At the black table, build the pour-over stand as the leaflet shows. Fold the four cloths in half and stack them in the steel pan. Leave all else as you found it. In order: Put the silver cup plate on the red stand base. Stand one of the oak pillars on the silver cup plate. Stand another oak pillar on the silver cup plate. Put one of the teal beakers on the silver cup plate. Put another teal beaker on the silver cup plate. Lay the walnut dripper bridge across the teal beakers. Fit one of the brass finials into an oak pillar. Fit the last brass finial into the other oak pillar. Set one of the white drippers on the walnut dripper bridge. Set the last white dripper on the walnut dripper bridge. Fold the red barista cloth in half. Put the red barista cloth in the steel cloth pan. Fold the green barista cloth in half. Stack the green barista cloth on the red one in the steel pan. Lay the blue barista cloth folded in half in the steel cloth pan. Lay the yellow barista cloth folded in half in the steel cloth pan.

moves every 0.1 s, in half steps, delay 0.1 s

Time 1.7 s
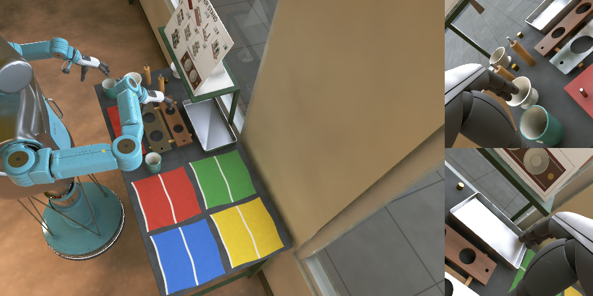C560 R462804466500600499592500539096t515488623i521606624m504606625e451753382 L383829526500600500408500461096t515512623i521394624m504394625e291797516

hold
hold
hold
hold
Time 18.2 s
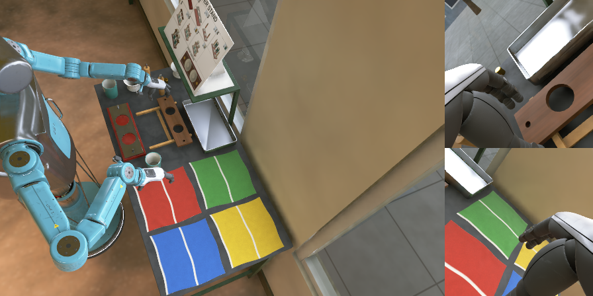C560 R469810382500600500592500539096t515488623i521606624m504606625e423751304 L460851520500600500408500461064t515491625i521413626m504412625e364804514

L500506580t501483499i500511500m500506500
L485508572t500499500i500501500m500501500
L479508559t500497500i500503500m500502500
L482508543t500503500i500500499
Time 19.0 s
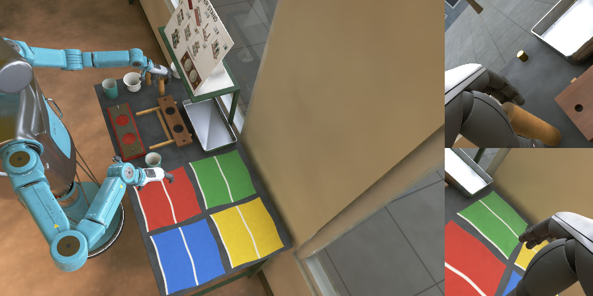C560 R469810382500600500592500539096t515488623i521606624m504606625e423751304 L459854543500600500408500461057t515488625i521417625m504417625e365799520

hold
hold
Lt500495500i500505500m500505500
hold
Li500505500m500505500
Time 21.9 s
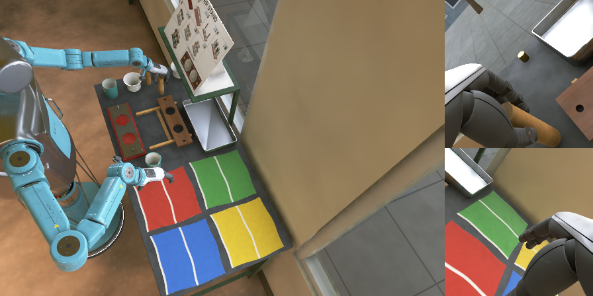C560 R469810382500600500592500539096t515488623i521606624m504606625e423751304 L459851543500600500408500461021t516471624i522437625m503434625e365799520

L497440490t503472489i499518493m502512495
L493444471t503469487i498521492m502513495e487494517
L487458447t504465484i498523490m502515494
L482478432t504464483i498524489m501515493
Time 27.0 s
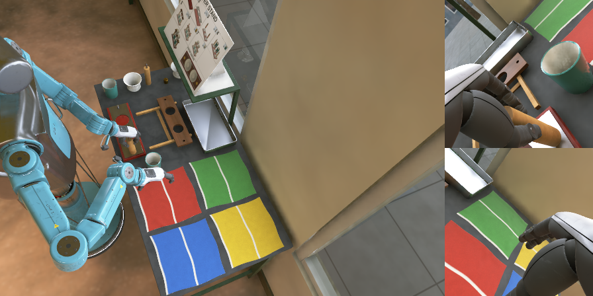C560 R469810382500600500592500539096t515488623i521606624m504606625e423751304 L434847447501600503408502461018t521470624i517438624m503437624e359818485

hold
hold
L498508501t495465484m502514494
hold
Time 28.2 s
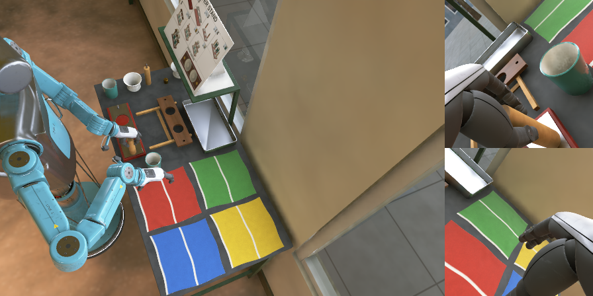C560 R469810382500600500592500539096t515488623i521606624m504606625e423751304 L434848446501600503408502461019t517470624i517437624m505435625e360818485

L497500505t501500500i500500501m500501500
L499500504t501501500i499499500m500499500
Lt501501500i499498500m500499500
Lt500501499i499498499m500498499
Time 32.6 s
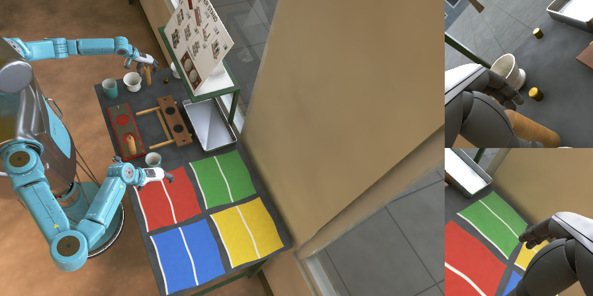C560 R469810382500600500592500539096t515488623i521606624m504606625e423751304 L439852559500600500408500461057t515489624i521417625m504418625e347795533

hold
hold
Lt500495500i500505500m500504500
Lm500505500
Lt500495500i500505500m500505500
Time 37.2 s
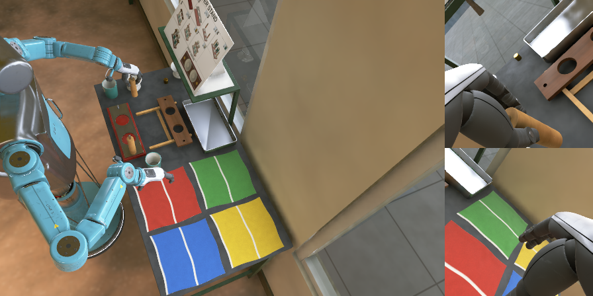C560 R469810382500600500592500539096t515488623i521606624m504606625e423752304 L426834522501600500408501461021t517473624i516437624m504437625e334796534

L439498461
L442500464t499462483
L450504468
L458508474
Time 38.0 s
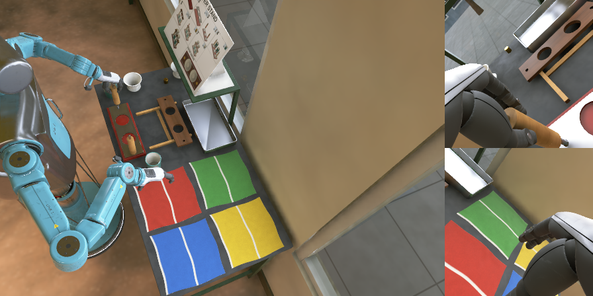C560 R469810382500600500592500539096t515488623i521606624m504606625e423752304 L408836510500600500408500461021t513473624i516437624m504435625e320795534

hold
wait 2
L501502497498500501500
L500504494497500499500
L499504492497500499500
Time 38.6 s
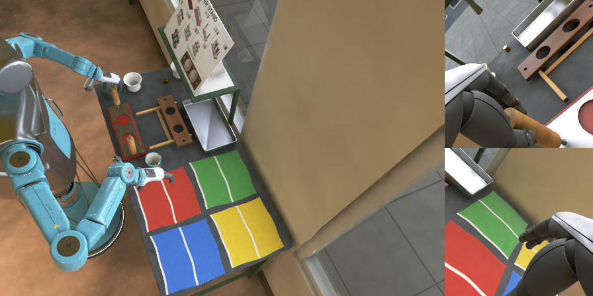C560 R469810382500600500592500539096t515488623i521606624m504606625e423752304 L408837510500600500408500461021t513472624i516437624m504435625e320795534

L500506494497500499500
L501508497i504525489
L500512500e498496501
L500512500
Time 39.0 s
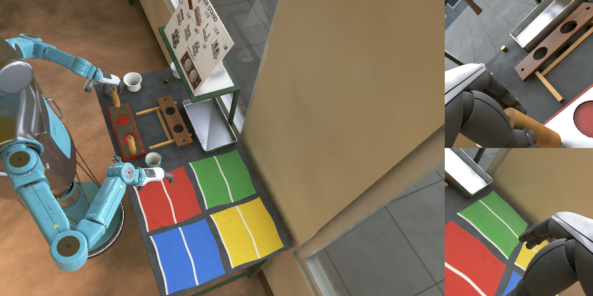C560 R469810382500600500592500539096t515488623i521606624m504606625e423752304 L408838509501600498408500461021t512473624i516437624m504435625e319796533

L500512500
L500512500
L500510500
L500510500
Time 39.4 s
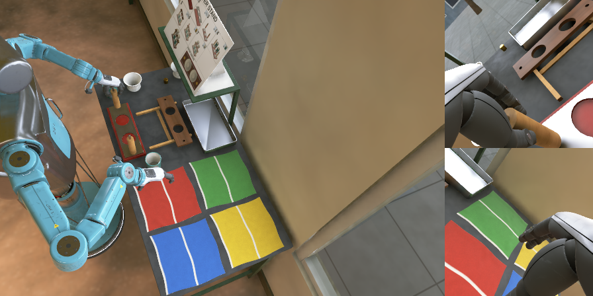C560 R469810382500600500592500539096t515488623i521606624m504606625e423751304 L408841509501600498408500461021t512473624i516437624m504435625e319796533

L500512500
L500512500
L500512500
L499510498
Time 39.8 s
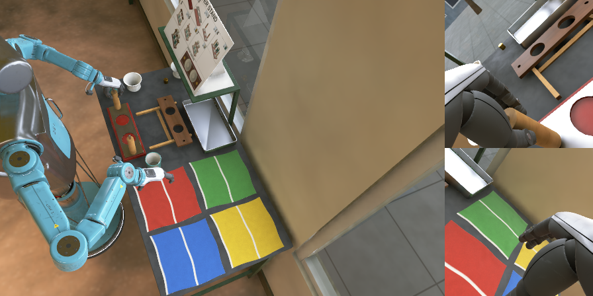C560 R469810382500600500592500539096t515488623i521606624m504606625e423751304 L408844509501600498408500461021t512473624i516437624m504435625e318797532

L500510500
L500508500
L500506500
hold
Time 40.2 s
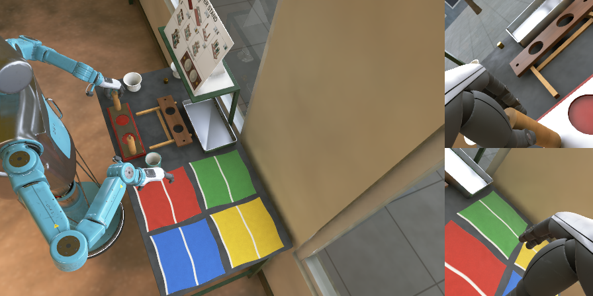C560 R469810382500600500592500539096t515488623i521606624m504606625e423751304 L408845509501600498408500461021t512473624i516437624m504435625e318797532

hold
L500502500t501480494i503515495m500508497
L500500500t501500500i500501500m500501500
L500498500t500501500i499499500m500499500
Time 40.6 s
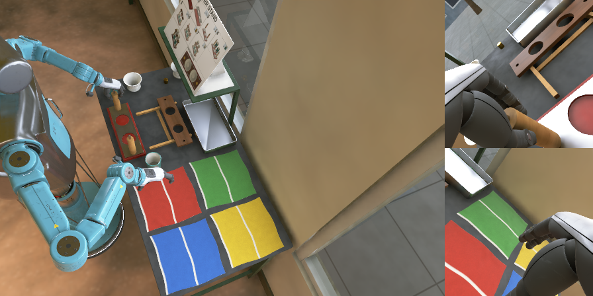C560 R469810382500600500592500539096t515488623i521606624m504606625e423751304 L408845509501600498408500461022t512473624i517438624m504435625e318797532

Lt500501500i499498500m500498500
Lt500500499i499498500m500498500
Lt500501500i499497500m500497500
Lt501508500i501491500m500493500
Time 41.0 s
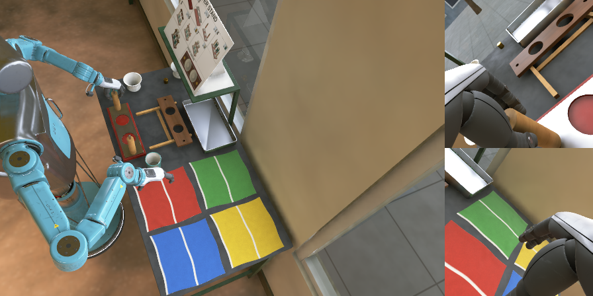C560 R469810382500600500592500539096t515488623i521606624m504606625e423751304 L408845509501600498408500461027t512476624i516435625m503433625e318797532

Lt502512500i501485500m501488500
Lt502515500i503482501m501486500
Lt502510500m500489499
Li502494500
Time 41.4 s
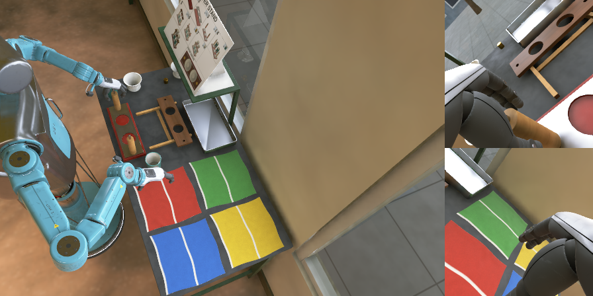C560 R469810382500600500592500539096t515488623i521606624m504606625e423751304 L408845509501600498408500461055t514489624i518418625m504419626e318797532

Li503499500m500497500
Li502500500
hold
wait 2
R497508516500496500500 L496500508t500501500i500498500m500499500
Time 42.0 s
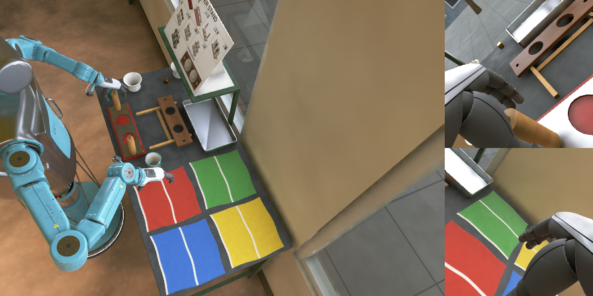C560 R469810382500600500592500539096t515488623i521606624m504606625e423751304 L408845509501600498408500461063t515492624i521415625m504414625e318797532

R493518532500492500500 L493498517t500502500i500497500m500498500
R491528549500486500500t500505501i500497501m500498500 L488496527t500503500i500496500m500496500
R490534560500484500500t500502501i500498501 L485494532502500499500i500498500m500498500
R488540567500482500500t500510502i500493502m500495500 L482494535503500501500t500505500i500496500m500496500
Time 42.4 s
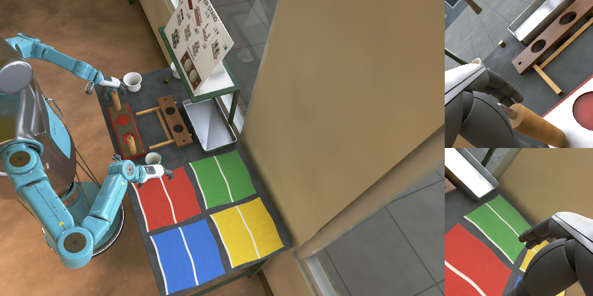C560 R468815390500600500589500545096t515491624i521604625m504605625e430754309 L406844513501600498408500461068t515494624i521412626m504412625e315793534

R487542571500480500500t500499500i500499500m500498500 L481494538t500502500i500498500m500498500
R486544574500480500500t500499500 L479496540t500505500i500495500m500495500
R484544574500480500500i500504499m500499500 L477498541t500502500i500498500m500498500
R484542574502480499500m500499500e537526562 L480500542t500505500i500496500m500495500
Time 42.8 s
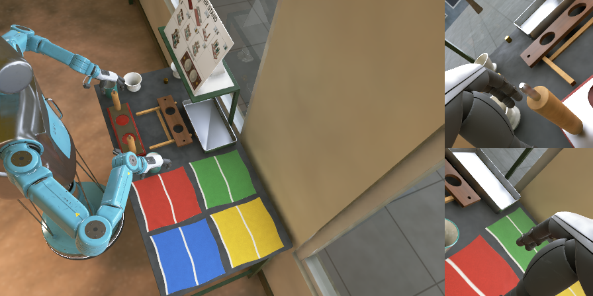C560 R466822403499600499583501556093t515492624i521598627m504603625e437758318 L403843519500600499408500461074t515497624i521408626m504409625e312787537

R486542574502480499500t500501500i500503499m500498500e535522562 L479504540t500503500i500498500m500498500
R488544573500480500500t500504501m500499500 L479506540t500504500i500496500m500496500
R486546574500480500500t500511502i500495501m500496500 L479508540
R485554566502484499500t500502500i500499500m500499500 L481510540t500503500i500497500m500496500
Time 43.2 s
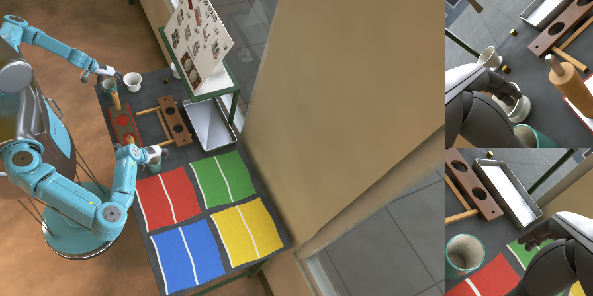C560 R462833420500600499573501569092t515494625i521601626m504601625e445765334 L398844529500600499408500461084t515503624i521403626m504404625e307776541

R486560555502488499500t500498499 L480516536i500498500
R488562540500492500500 L485520526t500502500
R492556526 L491524518503500501500
R495546516 L496522508
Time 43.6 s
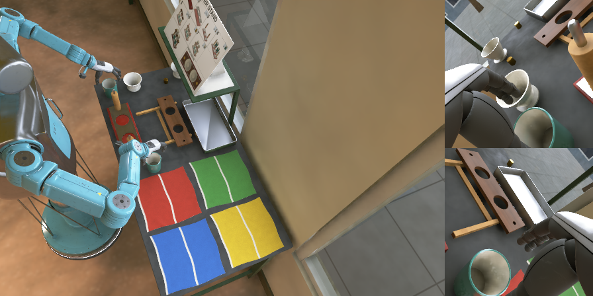C560 R460843430500600499567501574090t515495624i521600626m504600625e447772342 L395847535500600499408500461089t515505624i521401626m504401625e305772542

R495532510e497516516 L499516503500500500500
R497516505e499506509 L500508500
Re501500502 L500504500
R500502500
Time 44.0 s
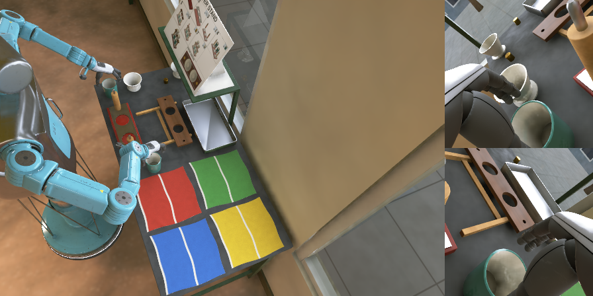C560 R459851433500600499567501574091t515494624i521600626m504600625e446776346 L394851536500600500408500461090t515506624i521401626m504401625e305774541

hold
hold
R500502500 L500502500
R500506500 L500506500
R500510500 L500510500
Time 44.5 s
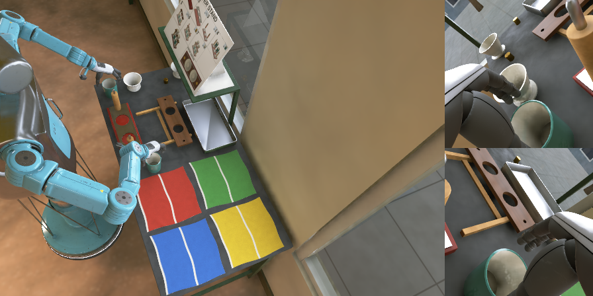C560 R459851433500600499567501574091t515494624i521600626m504600625e446776346 L394851536500600500408500461090t515506624i521401626m504401625e305775541

R500512500 L500512500
R500512500 L500512500
R500510500 L500512500
R500510500 L500512500
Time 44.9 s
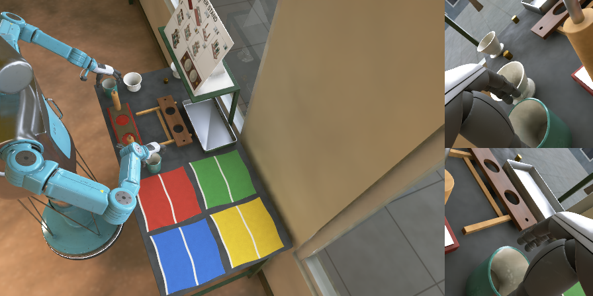C560 R459853433500600499567501574091t515494624i521600626m504600625e446777346 L394853536500600500408500461090t515506624i521401626m504401625e305777541

R500512500 L500512500
R500514500 L500512500
R500512500 L500510500
R500508500 L500508500
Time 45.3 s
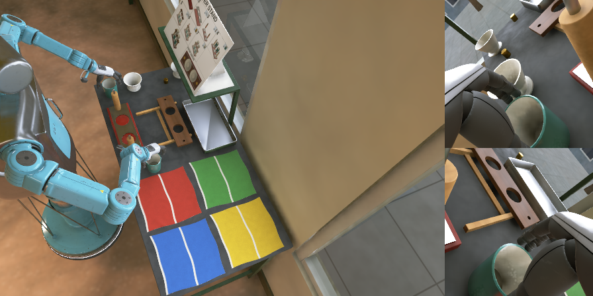C560 R459856432500600499567501574091t515494624i521600626m504600625e445779347 L394856536500600500408500461090t515506624i521401626m504401625e305779540

R500504500 L500506500
R500502500
hold
hold
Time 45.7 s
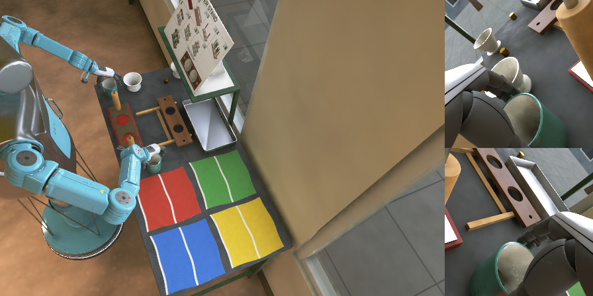C560 R459857433500600500567501574091t515494624i521600626m504600625e445779347 L394857536500600500408500461090t515506624i521401626m504401625e305780539

Rt500506500i500496500m500495500 Lt500494500i500504500m500505500
hold
Rt500506500i500496500m500495500 Lt500495500i500504500m500505500
Rt500505500i500496500m500495500 Lt500495500i500504500m500505500
Rt500506500i500496500m500495500 Lt500494500i500504500m500505500
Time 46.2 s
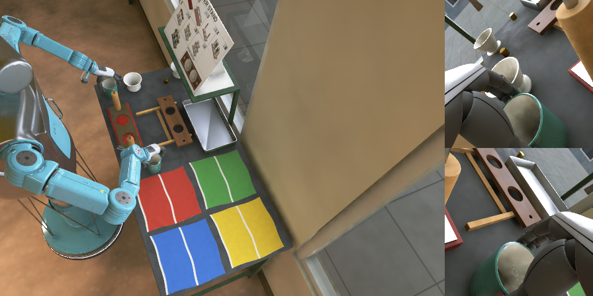C560 R459857433500600500567501574080t515500624i521595626m504595625e445779347 L394857536500600500408500461079t515500624i521406626m504406625e305780539

Rt500506500i500497500m500495500 Li500504500m500505500
Rt500505500i500497500m500495500 Lt500495500i500504500m500505500
Rt500505500i500496500m500495500 Lt500495500i500504500m500505500
Rt500505500m500495500 Lt500495500i500504500m500505500
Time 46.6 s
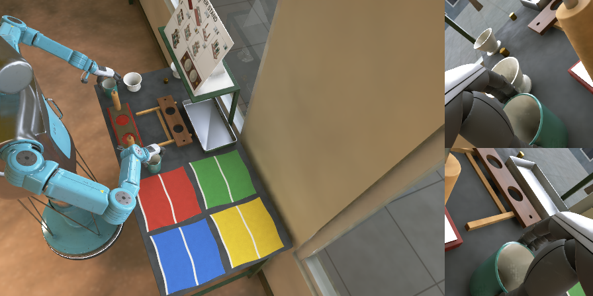C560 R459857433500600500567501574068t515506624i521591626m504588625e445779347 L394857536500600500408500461067t515494624i521411626m504413625e305780539

Rt500499500i500496500m500499500 Lt500501500i500504500m500500499
Rt500499500i500496500 Lt500499500i500499500
Ri500496500 Lt500490500i500504500m500503500
Rt500501500i500501500 Lt501480499i500510500m500507500
Rt500511500i500496500m500497500 Lt501474497i500515499m500509499
Rt501520499i500490500m500494499 Lt501476497m500509499
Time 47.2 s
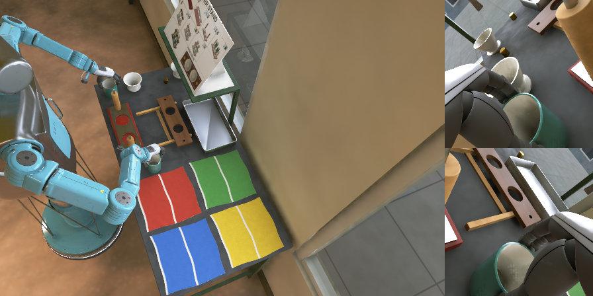C560 R459857433500600500567501574066t515506624i521587626m504587625e445779347 L394857536500600500408500461063t515491624i521413626m504414625e305780539

Rt501526497i500485499m500491499 Lt501476497i499516499m501511499
Rt501524497
Rt501524497i499484499m500489499
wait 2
R500498500 L500484500
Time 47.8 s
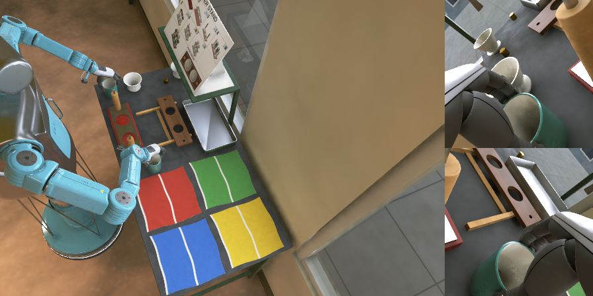C560 R459857433500600500567501574061t516509624i521585626m504586625e445779347 L394857536500600500408500461062t516491625i521414626m504414625e305780539

R500494500 L500468500
R500490500 L500450500
R500486500 L502438499
R500484500 L506430498
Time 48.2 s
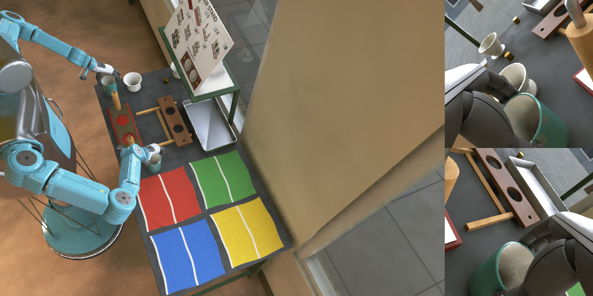C560 R459856433500600499567501574061t516509624i521585626m504586626e445779347 L394850536500600500408500461062t516491625i521414626m504414626e305775541

R500484500 L515430495
R500484500 L535444491
R500484500 L555462487
R500484500 L568482482
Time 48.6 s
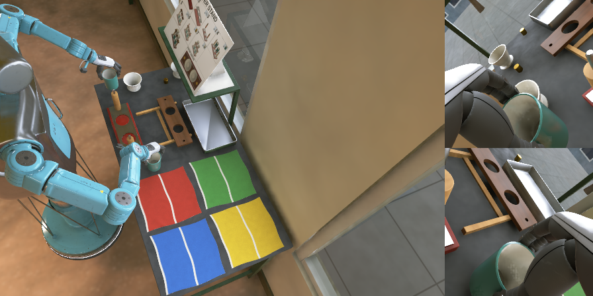C560 R459853433500600500567500574061t516509624i521585626m504586626e446777346 L399837535500600500408500461062t516491625i521414626m504414626e307769544

R500484500 L574494482
R500484500 L575498480
R501484502 L575498478
R501484502 L570500471
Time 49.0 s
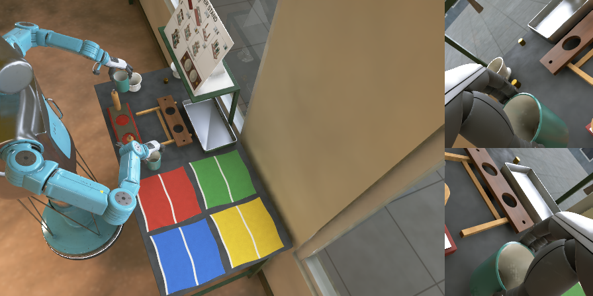C560 R459849433500600500567501574061t516509624i521585626m504586626e446776346 L414835531500600499408499461062t516491625i521414626m504414626e319786540

R501484502e505486503 L566502464
R501484504 L554506453
R502484506 L545510444
R502488508 L534514435e545530471
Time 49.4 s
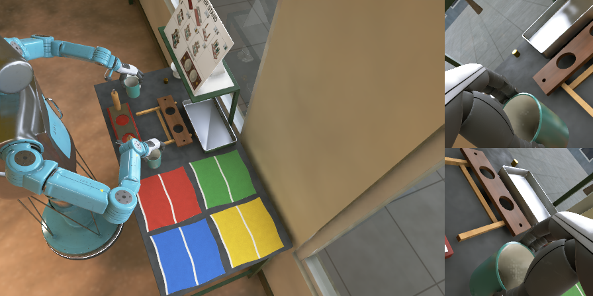C560 R459846433500600500567501574061t516509624i521585626m504586626e447774346 L427837523500600499408499461062t516491625i521414626m504414626e333795534

R505488509 L524514431e537528471
R506490511 L509514430e524528471
R504490511 L492514429e508526472
R504492513 L469512436e489522480
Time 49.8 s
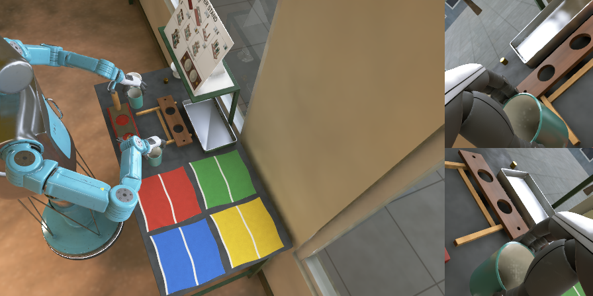C560 R460844436500600499567501574061t516509624i521585626m504586626e448772348 L431840507500600500408500461062t516491625i521414626m504414626e341803527

R504494513 L452512444e472516486
R504496513 L444512451e465514490
R506496513t500525496m501490498 L443512453e463512491
R506498511 L450518462
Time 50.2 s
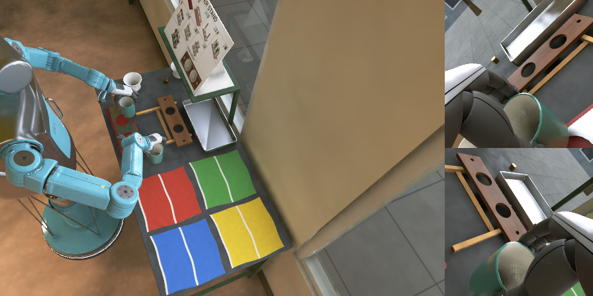C560 R461843438500600499567501574061t516509624i521585626m504586626e448772350 L421842497500600500408500461062t516491625i521414626m504414626e337806524

R504496511 L463522470
R503496510 L481526485
L494526494
R503498501 L499516498
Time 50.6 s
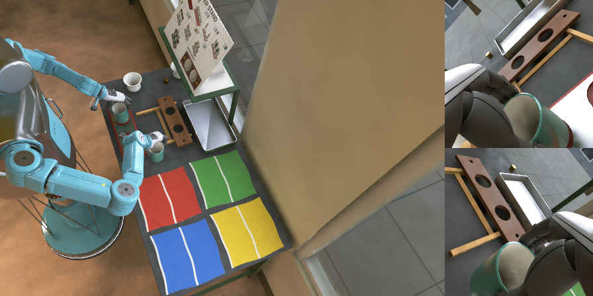C560 R462843440500600499567501574061t515509624i521585626m504586625e449772352 L415847492500600500408500461062t516491625i521414626m504414626e331808522

hold
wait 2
L501500502
L501504502
L499506503
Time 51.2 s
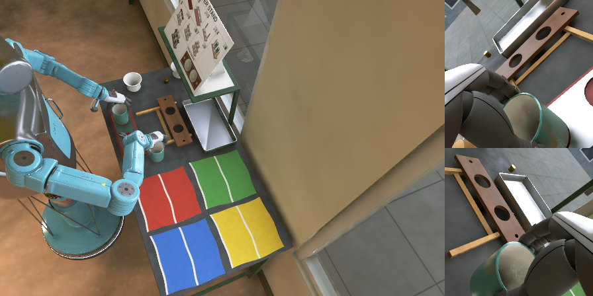C560 R462843440500600500567501574061t515509624i521585626m504586625e449772352 L415849492500600500408500461062t516491625i521414626m504414626e330808522

L498508501
L498510501
L500512500
L500512500
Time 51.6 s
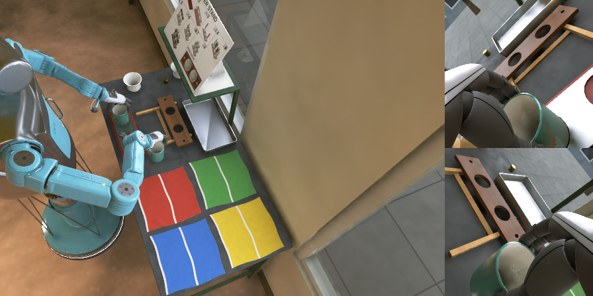C560 R462843440500600500567501574061t515509624i521585626m504586625e449772352 L415850492500600500408500461062t516491625i521414626m504414626e330808522

L500508500
L500504500
hold
hold
L500500500
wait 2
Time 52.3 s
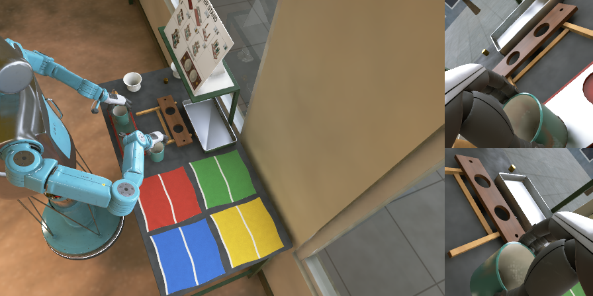C560 R462843440500600500567501574061t515509624i521585626m504586625e449772352 L415852492500600500408500461062t516491625i521414626m504414626e329809521

hold
Rt502525497 L500498500
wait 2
L500500500
Lt500482498i499511499m500507498
Lt500495500i500503500m500502500
Lt500501500i500499500m500499500
Lt500501500i500499500m500499500
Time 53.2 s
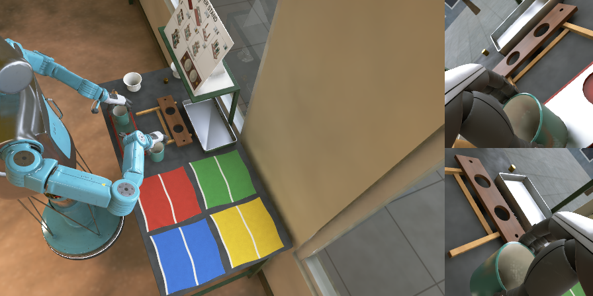C560 R462843440500600500567501574061t515509624i521585626m504586625e449772352 L415852492500600500408500461063t516492624i521414625m504414625e329809521

Lt500501500i500498500m500498500
Lt500502500i500498500m500497500
Lt500507500i500493500m500494500
Lt500512500i500489500m500489500
hold
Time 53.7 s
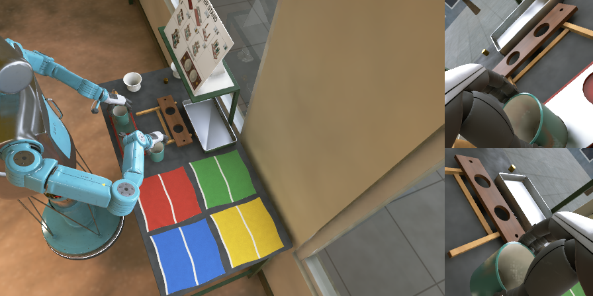C560 R462843440500600500567501574061t515509624i521585626m504586625e449772352 L415852492500600500408500461071t516496625i521410626m504410625e329809521

Lt499506500
hold
hold
hold
L500488500
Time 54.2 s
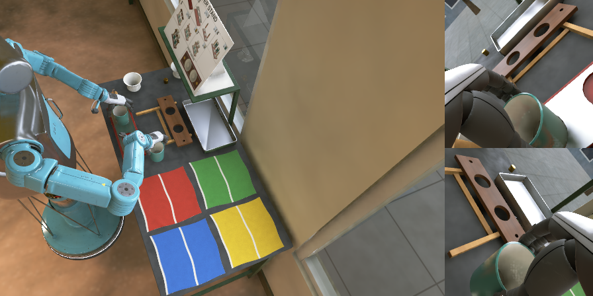C560 R462843440500600500567501574061t515509624i521585626m504586625e449772352 L415852492500600500408500461091t515506625i522400625m504401625e329809521

L501472502
L506454504
L513446508
L531452517
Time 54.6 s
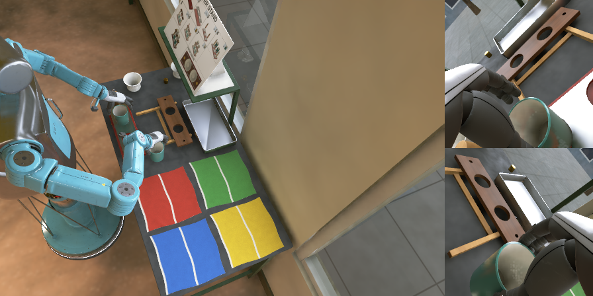C560 R462843440500600500567501574061t515509624i521585626m504586625e449772352 L415847492500600500408500461091t515506625i522400626m504401625e331808522

R499498503 L551464528
R496498514 L564478534
R492498528 L569486537502500499500
R486498540 L569492539
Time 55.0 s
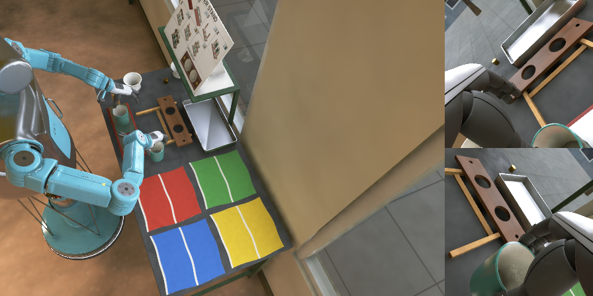C560 R462843441500600500567500574061t515509624i521585626m504586625e449772353 L425839497500600500408500461091t515506625i522400626m504401625e339806524

R482498550 L569496539
R480498557 L567502539
R475498560 L567510537e546486498
R472498562 L567516537500498500500
